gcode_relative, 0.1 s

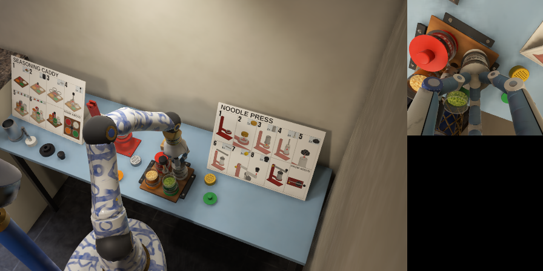R 491 -96 864, 0 0 -100, -30 -95 0, 14, tips 0 -16 146, 13 7 146, -13 7 146. Base. Camera -375 -389 2195, 60 12 -79, 14 -99 -5

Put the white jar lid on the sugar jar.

G91 G1 X0.0 Y0.0 Z0.0 A0.0 B0.0 C0.0 S19.4
M100 (thumb) 0.0 -1.1 0.0
M100 (index) 0.9 0.2 0.1
M100 (middle) -1.0 0.3 0.1
